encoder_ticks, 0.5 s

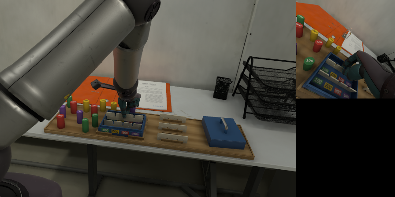R joints 49 53 32 96 -135 5 103, 617 -202 61, 11 0 -99, 99 -12 11, 0, tips 14 41 124, 23 52 126, 5 52 124, -10 43 56, -22 42 51. Torso joints 626. Base. Camera -205 -222 538, 90 -7 -44, -4 -100 8
2611,2651,2416,3142,516,2109,3216,0,14,41,124,23,52,126,5,52,124,-10,43,56,-22,42,51,626,0,0,2048

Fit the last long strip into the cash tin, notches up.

2629,2682,2439,3138,499,2131,3205,0,20,75,105,18,32,116,4,37,115,-11,42,56,-21,41,52,626,0,0,2048
